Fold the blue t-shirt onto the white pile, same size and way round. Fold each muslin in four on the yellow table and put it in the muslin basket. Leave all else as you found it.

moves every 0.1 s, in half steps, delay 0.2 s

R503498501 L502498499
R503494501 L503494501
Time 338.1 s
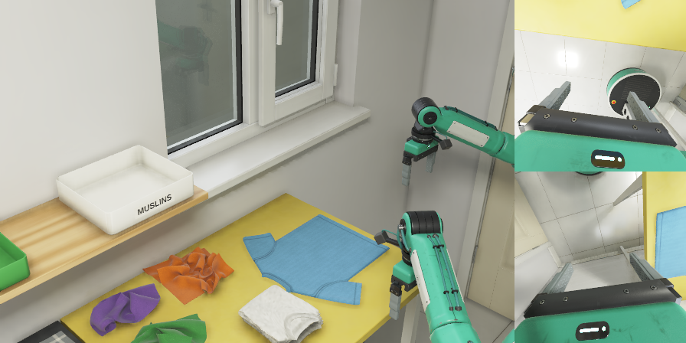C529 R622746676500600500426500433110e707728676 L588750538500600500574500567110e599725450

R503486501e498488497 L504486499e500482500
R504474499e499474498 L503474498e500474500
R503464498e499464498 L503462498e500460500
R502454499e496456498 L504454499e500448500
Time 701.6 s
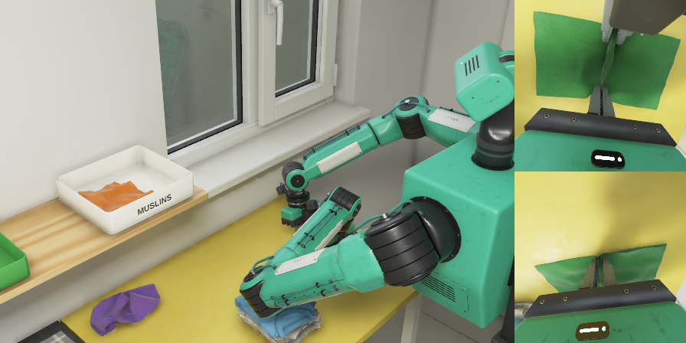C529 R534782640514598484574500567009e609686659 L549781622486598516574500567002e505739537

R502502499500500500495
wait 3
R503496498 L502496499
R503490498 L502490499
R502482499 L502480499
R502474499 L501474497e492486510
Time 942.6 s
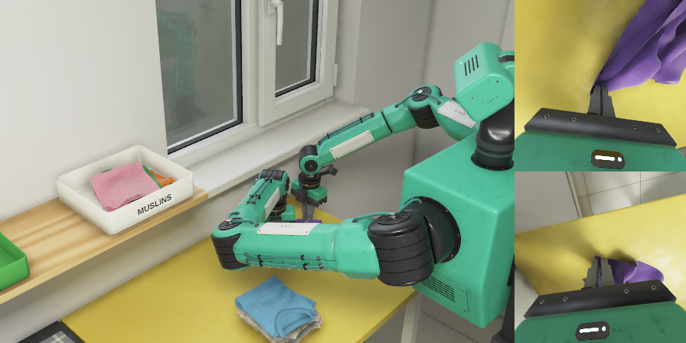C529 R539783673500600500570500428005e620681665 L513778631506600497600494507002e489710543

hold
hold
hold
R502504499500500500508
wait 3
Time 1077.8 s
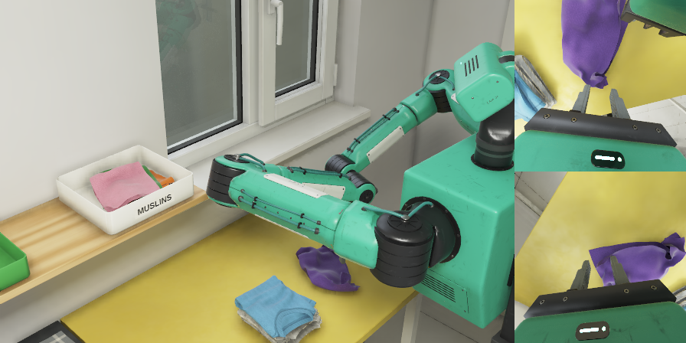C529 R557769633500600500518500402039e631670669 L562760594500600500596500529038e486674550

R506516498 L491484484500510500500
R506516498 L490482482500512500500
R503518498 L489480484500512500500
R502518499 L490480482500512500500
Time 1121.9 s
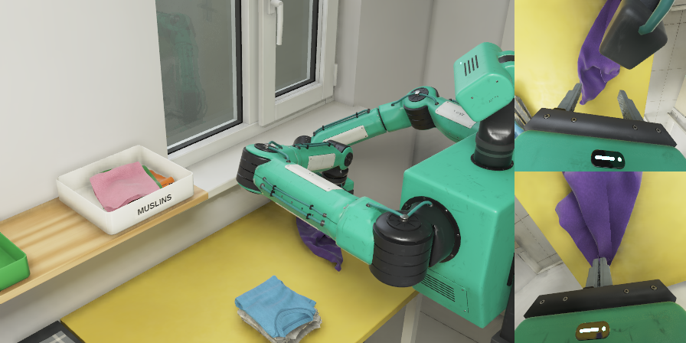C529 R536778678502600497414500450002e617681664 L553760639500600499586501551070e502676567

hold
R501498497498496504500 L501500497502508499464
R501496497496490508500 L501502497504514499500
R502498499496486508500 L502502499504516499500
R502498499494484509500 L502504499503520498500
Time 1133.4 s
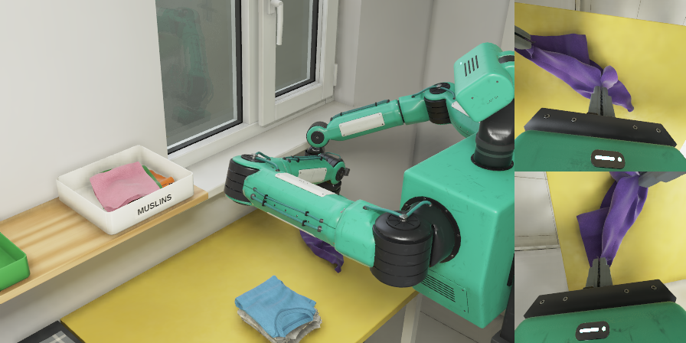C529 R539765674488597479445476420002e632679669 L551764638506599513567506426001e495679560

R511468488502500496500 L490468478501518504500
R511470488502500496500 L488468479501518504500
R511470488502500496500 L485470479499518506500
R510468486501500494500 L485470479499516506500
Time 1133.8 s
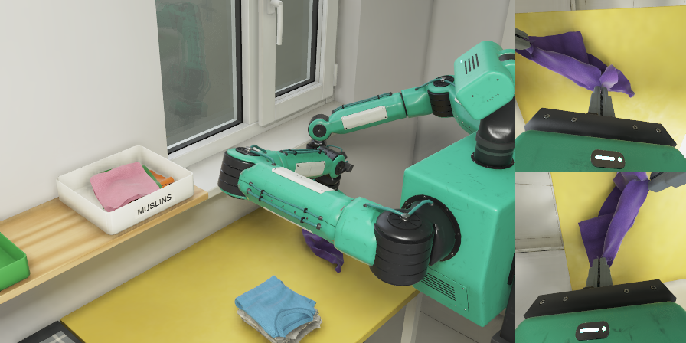C529 R541759672491598480444479420002e634674670 L549757634504599513556508418001e492673557

R511470488501502494500 L486474480499514503500
R511472488502502496500 L486476480499514503500
R509476489 L488478482501514504500
R509478489501500497500 L489480484501512504500
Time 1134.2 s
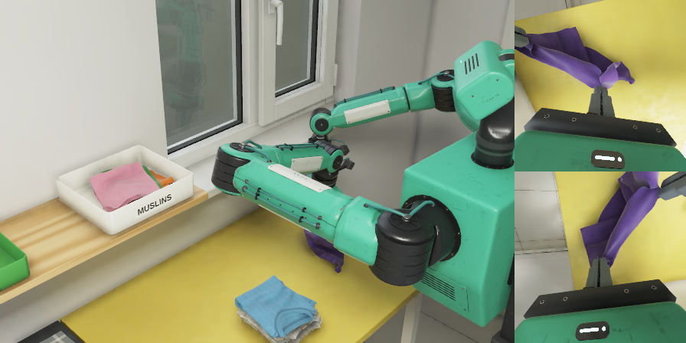C529 R544752670494598482443482420002e636670670 L545751630502599512545510411001e489669553

R509480492501500497500 L490484485499510503500
R507482493e494488499 L492486488498508501500e497486492
R504490495502500499500 L494492492500504500500e501490497
Le499502498
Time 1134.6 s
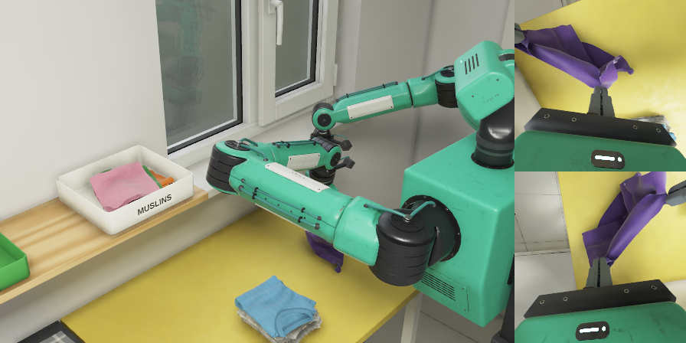C529 R546748668496598483442483420002e637667670 L543747627501599512537511408001e487666550

R501498497
hold
hold
hold
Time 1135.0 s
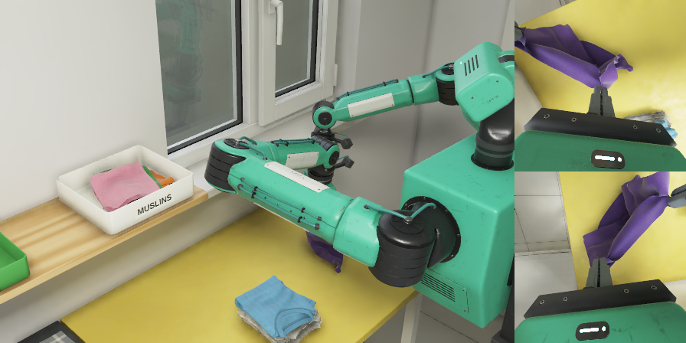C529 R546747667496598483442484420002e638666670 L542746626501599512535511407001e486664549

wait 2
R501492497 L498492497500506500500
R502486496 L493486497500510500500
R504482495500502500500 L491482497501512502500
R503480493 L491482497501514502500
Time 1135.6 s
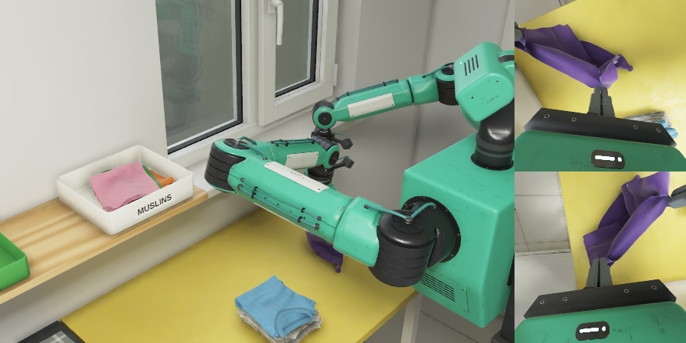C529 R546746667496598483442484420002e638666670 L542746626501599512534511406001e486664549

R503478493501502502500 L488480496500516500500
R501476494501504502500 L486476497500518500500
R502474496 L484474499501520502500
R504472495500504500500 L484472499501520502500
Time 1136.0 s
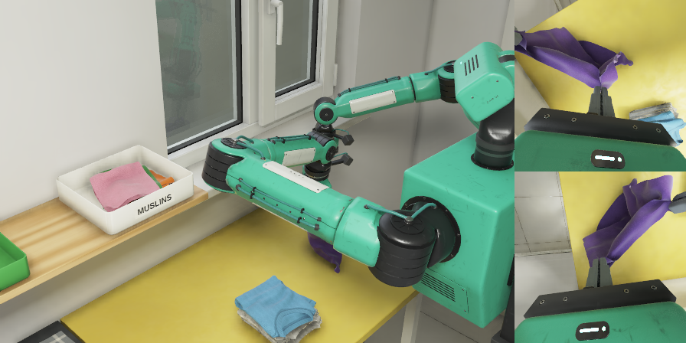C529 R547743667496598483441484421002e639664670 L539742626502599512524511403001e485663547

R504472492501504502500 L482472498500520500500
R503470493501504502500 L480470499500522500500
R501470494e501484497 L480470499503524501500
R501470494500502500500e498482497 L481470501503524501500
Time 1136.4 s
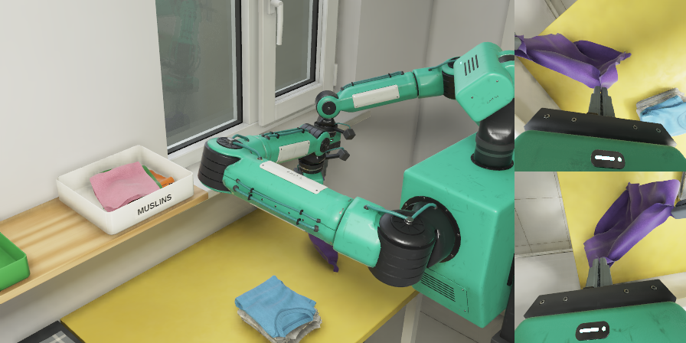C529 R547737666494599484439484423002e641661671 L535737626503599512508512401001e483661544

R501468494500504500500 L481470501501524502500
R501468494501504502500 L480470502501526502500
R502470496501504502500 L481470504501526502500
R501468497501504502500 L479470505501524502500e499490496
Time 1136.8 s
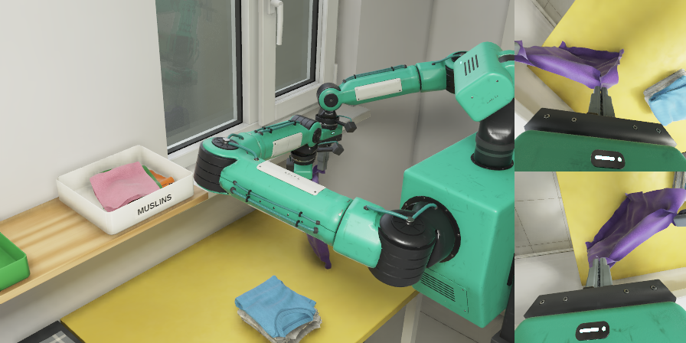C529 R547731665493599484437483424002e642657670 L531730626505599513490513401001e481659540

R499468496501504502500 L479470505501524502500
R499470496501504502500 L479470505500524500500
R499472496501504502500 L479472505500524500500
R498472497 L479472505501524502500
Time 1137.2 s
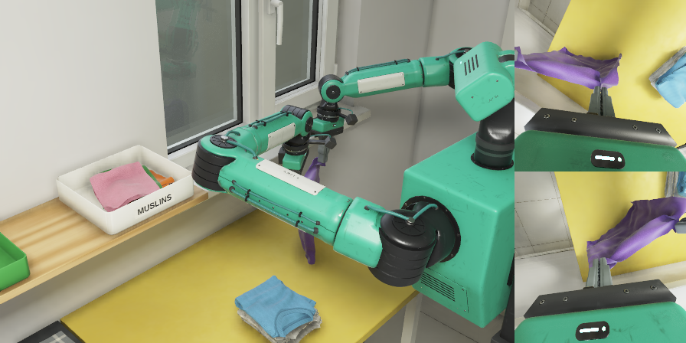C529 R547724665491599485435483426002e644654670 L526724628507599513471514405001e481657538

R497474495500504500500 L480474506501522502500
R498476494501504502500 L483474507501520502500
R499476496 L485478506500520500500
R499478496501502502500e492488496 L485478506500518500500
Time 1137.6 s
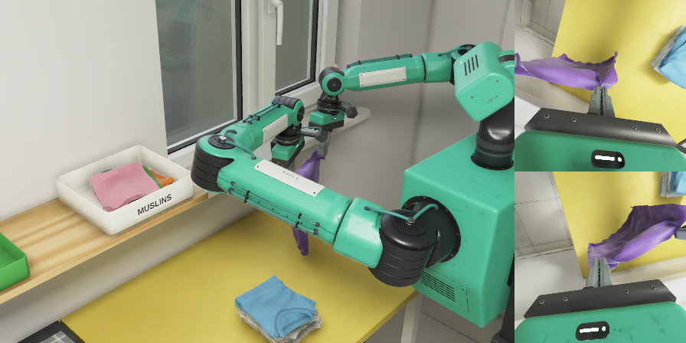C529 R546718664490598486433483428002e645652669 L522718630508599512455514412001e480656538

R498480497500504500500 L485480506501516502500
R498482497 L486482505501516502500
R499484496501502502500 L489484505501514502500e506494508
R499486496 L491488504500510500500
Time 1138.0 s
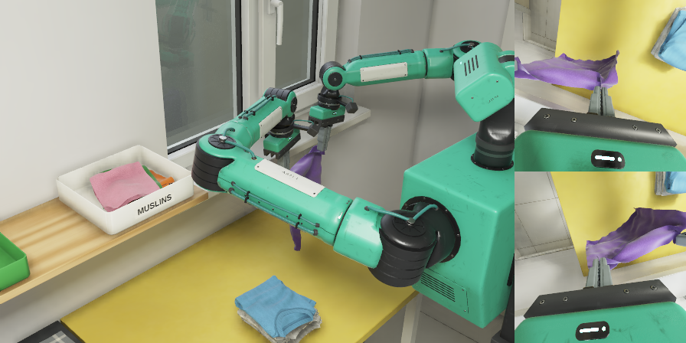C529 R546714664489598487431483429002e645650669 L518714631509599511443514419001e480656538

L496492501
hold
hold
hold
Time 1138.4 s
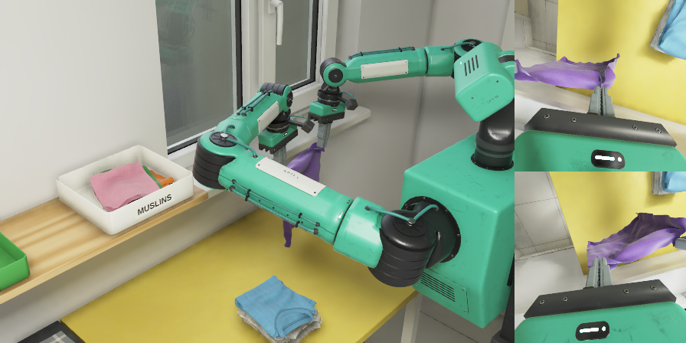C529 R546712664488598487431482430002e645649669 L516711633510599510437514424001e481655538

hold
hold
hold
hold
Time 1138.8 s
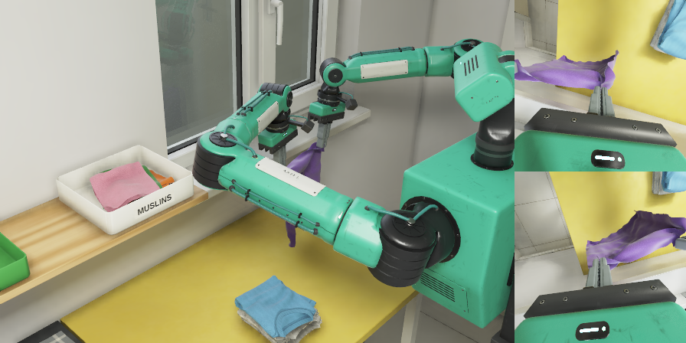C529 R546712664488598487431482430002e645649669 L516711633510599510437514424001e481655538

hold
hold
hold
hold
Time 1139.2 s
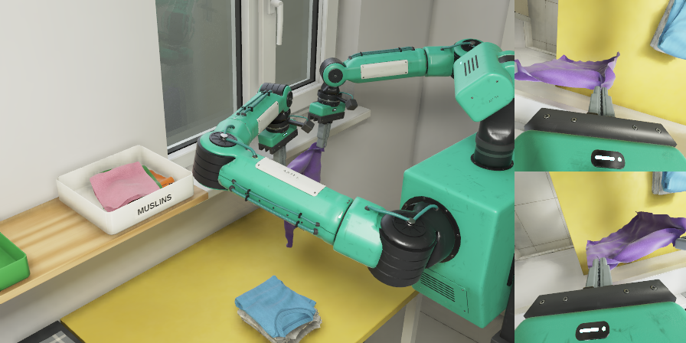C529 R546712664488598487431482430002e645649669 L516711633510599510437514424001e481655538

hold
hold
hold
hold
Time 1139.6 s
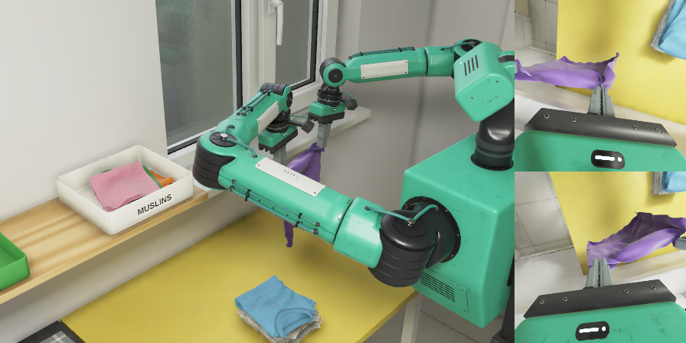C529 R546712664488598487431482430002e645649669 L516711633510599510437514424001e481655538

hold
hold
hold
hold
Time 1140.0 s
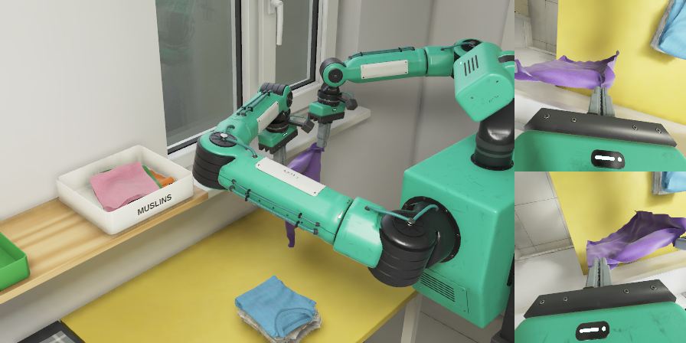C529 R546712664488598487431482430002e645649669 L516711633510599510437514424001e481655538

hold
hold
hold
hold
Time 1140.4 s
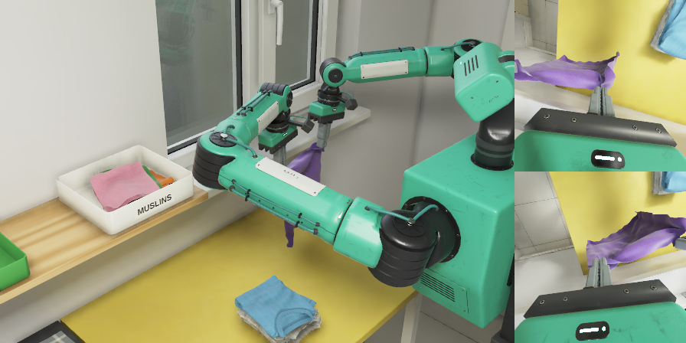C529 R546712664488598487431482430002e645649669 L516711633510599510437514424001e481655538

R506498491 L504498492501502502500
R511496488502502499500 L508496487
R516494484 L513496484500502500500
R516496481 L514496481
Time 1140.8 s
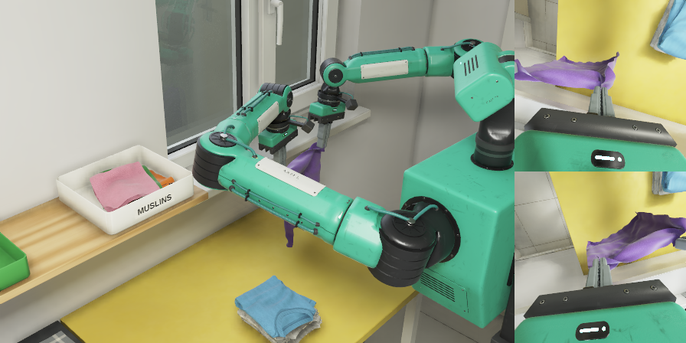C529 R546712663488598487431482430002e646649669 L516711632510599511437514424001e481655538

R517498479 L515498480498502501500
R519498478 L517498479498504501500
R523496477 L519496478
R523496474e514494500 L519496475500504500500
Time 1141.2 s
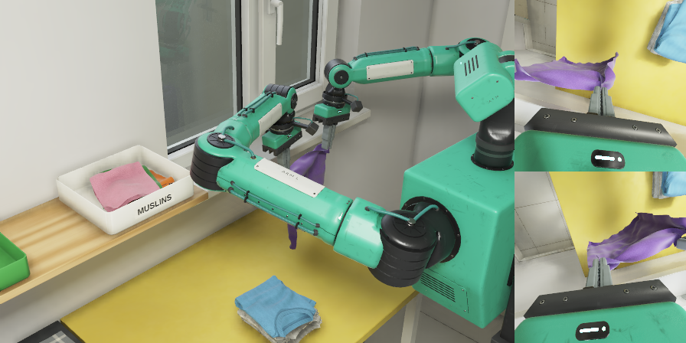C529 R549711660488599488430483430002e649648669 L519711629509599510436514425001e480655536

R524496471502500499500e513490498 L521496474500504500500
R524498471e514494500 L521498474500504500500
R526498470 L522498473500504500500
R527498469500502500500 L523498470498504501500e498490489
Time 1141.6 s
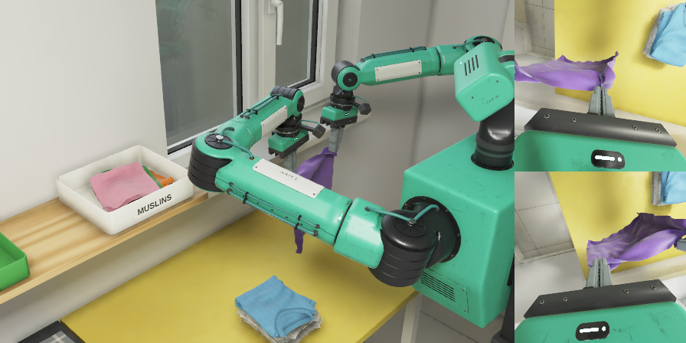C529 R554711655488599488430484430002e653646669 L523711624509599510434513426001e479654534

R528498471 L525498469498504501500
R530498470 L525496469500504500500
R529498468502500499500 L526498467499504498500
R528498466 L525500466
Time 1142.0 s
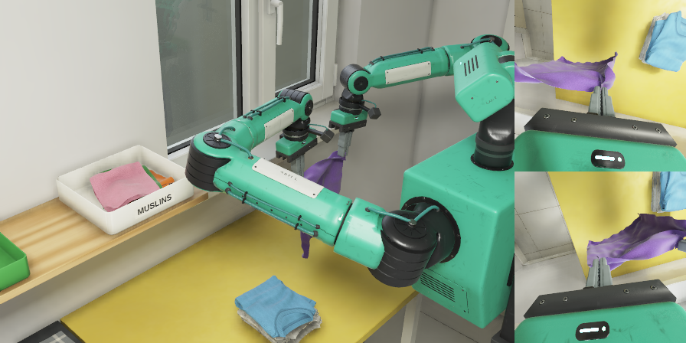C529 R560711648488599489430484431002e658646669 L528711618509599509431512428001e478652531

R529498465e515492497 L525500466498502501500
R532500466502500499500 L528500466
R531502467 L528500466
R531502467501500497500 L525502466e497496492
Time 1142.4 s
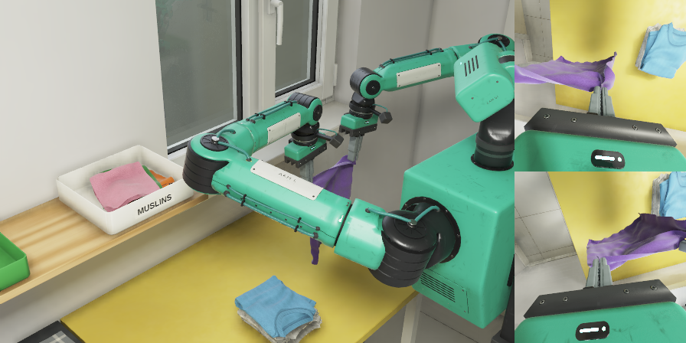C529 R566711641489599490429485431002e662645668 L533711611509599508430512430001e477652529

R531502467 L525502466e500490493
R529504468 L526504467e499496496
R529504468502502499500 L526504467
R529504468 L526504467498500501500
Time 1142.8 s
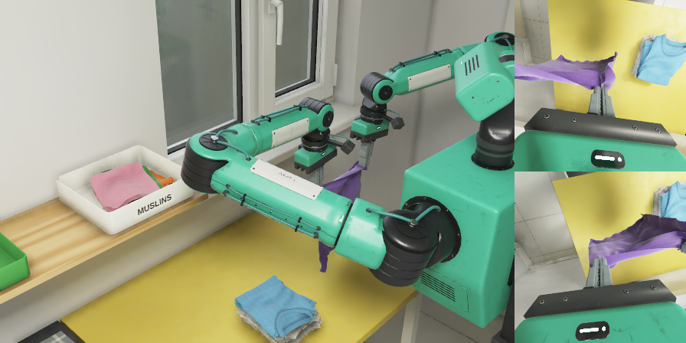C529 R573712634490599490429486431002e666644668 L539711604509599508430512429001e477650527

R529506468 L525506466
R528506471501500497500 L525506469
R527506472 L523506470
R526506475502500499500e508494497 L521506471
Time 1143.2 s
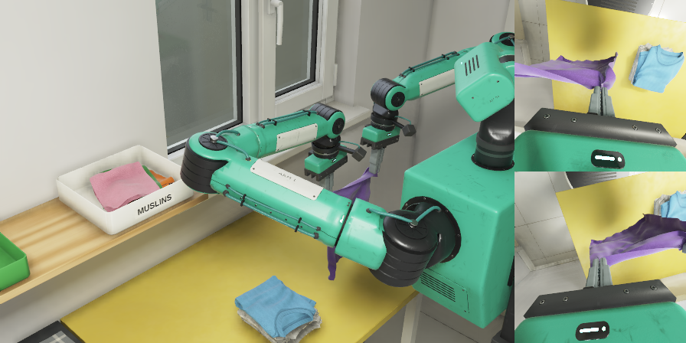C529 R579713628490599491429487431002e669644668 L545713597508599508430511429001e476650526

R525506476 L520506472
R523506477 L519506475e500498500
R520508479 L517510476e501498502
R519510482 L516510477e502500503
